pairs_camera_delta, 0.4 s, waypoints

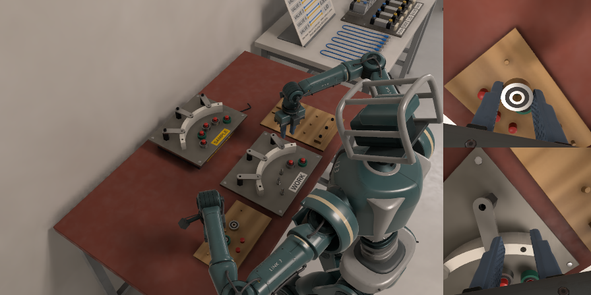R 262 -58 1615, 3 68 73, 88 -36 30, 32. L -30 296 1322, 3 68 74, -9 -73 68, 35. Base. Camera 1239, -3 -68 -74

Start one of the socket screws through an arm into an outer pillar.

R: position x=+128 y=-15 z=+31 rotation rx=-0.4 ry=-9.0 rz=-10.1 grip=-5 | L: position x=+94 y=-91 z=+70 rotation rx=+0.0 ry=+0.1 rz=+0.1 grip=-35 | base forward=+0 left=+0 turn_left=+0.0
